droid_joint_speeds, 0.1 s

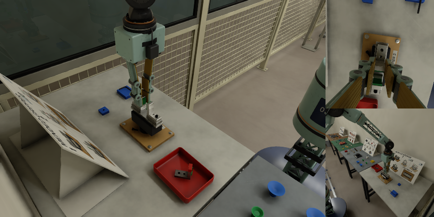R joints 31 45 87 0 48 -121, 777 -443 142, 0 0 -100, -100 -1 0, 21. Torso joints 157. Camera 1172 63 635, -53 -55 -64, -73 68 3

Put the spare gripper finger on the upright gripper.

[0.00, 0.00, 0.00, 0.00, 0.00, 0.00, 0.78, 0.000]
